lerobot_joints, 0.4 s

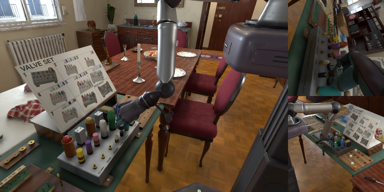R joints 25 94 19 104 -38 -54 -70, 471 89 121, 53 -8 -85, 44 88 18, 10, tips 15 30 124, 16 64 125, 7 45 63, -10 42 56, -22 42 51. Torso joints 968. Base. Camera 183 541 558, 34 -81 -49, -92 -40 2
{"j1.pos": 24.9, "j2.pos": 94.3, "j3.pos": 18.9, "j4.pos": 104.3, "j5.pos": -38.1, "j6.pos": -53.6, "j7.pos": -69.9, "grip.pos": 10, "thumb_x.pos": 15.3, "thumb_y.pos": 29.7, "thumb_z.pos": 124.0, "index_x.pos": 15.5, "index_y.pos": 64.1, "index_z.pos": 124.6, "middle_x.pos": 6.5, "middle_y.pos": 44.6, "middle_z.pos": 62.5, "ring_x.pos": -9.7, "ring_y.pos": 42.2, "ring_z.pos": 56.0, "little_x.pos": -22.0, "little_y.pos": 41.9, "little_z.pos": 50.7, "t1.pos": 968.0, "forward.pos": 0.0, "left.pos": 0.0, "turn_left.pos": 0.0}

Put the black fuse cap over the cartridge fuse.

{"j1.pos": 20.8, "j2.pos": 91.9, "j3.pos": 19.0, "j4.pos": 104.4, "j5.pos": -29.8, "j6.pos": -49.3, "j7.pos": -72.5, "grip.pos": 0, "thumb_x.pos": 17.3, "thumb_y.pos": 43.7, "thumb_z.pos": 120.0, "index_x.pos": 17.2, "index_y.pos": 52.7, "index_z.pos": 121.1, "middle_x.pos": 6.5, "middle_y.pos": 44.7, "middle_z.pos": 62.5, "ring_x.pos": -10.7, "ring_y.pos": 43.2, "ring_z.pos": 56.0, "little_x.pos": -21.5, "little_y.pos": 41.5, "little_z.pos": 51.0, "t1.pos": 967.9, "forward.pos": 0.0, "left.pos": 0.0, "turn_left.pos": 0.0}
